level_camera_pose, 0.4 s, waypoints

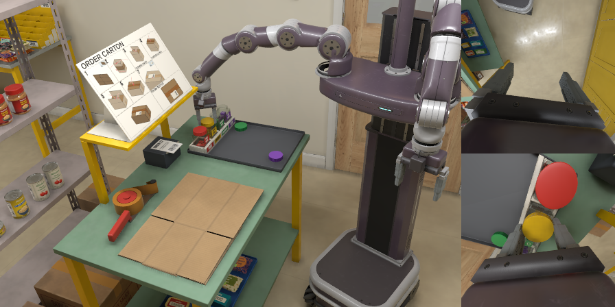R -179 969 1719, 0 100 0, -99 0 -12, 58. L 440 776 939, 0 100 0, 72 0 -70, 94. Base. Camera 1080, -4 56 83, 100 8 0
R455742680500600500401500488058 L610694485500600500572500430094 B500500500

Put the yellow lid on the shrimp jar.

R455743679501600500430501572053
